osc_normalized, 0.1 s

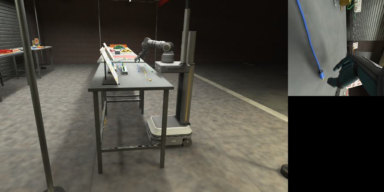R 315 -585 869, -7 -64 -77, 100 -10 -1, 14, tips 12 21 105, 13 58 106, 5 37 63. Base. Camera 621 1943 1203, -15 -94 -31, -99 15 2

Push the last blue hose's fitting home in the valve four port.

[-0.007, 0.001, -0.039, 0.000, 0.000, 0.007, 0.65, 0.000, 0.000, 0.000, 0.000, 0.000, 0.000, 0.000, 0.000, 0.000, 0.000, 0.000, 0.000]
